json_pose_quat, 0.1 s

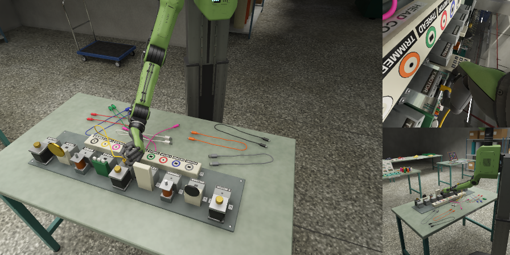R 590 -483 98, 54 -76 -37, 81 59 -4, 1, tips 17 35 106, 20 57 109, 6 45 63, -10 44 56. Base. Camera 1224 -315 796, -74 12 -66, 17 99 -1
{"arm": {"position": [0.590, -0.483, 0.098], "rotation": [0.492, 0.363, 0.744, -0.269], "gripper": 0.001, "thumb": [0.017, 0.035, 0.106], "index": [0.020, 0.057, 0.109], "middle": [0.006, 0.045, 0.063], "ring": [-0.010, 0.044, 0.056]}, "base": [0.000, 0.000, 0.000]}

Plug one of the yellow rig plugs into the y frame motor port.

{"arm": {"position": [0.589, -0.484, 0.102], "rotation": [0.492, 0.363, 0.745, -0.269], "gripper": 0.000, "thumb": [0.020, 0.051, 0.097], "index": [0.021, 0.041, 0.099], "middle": [0.006, 0.044, 0.063]}}
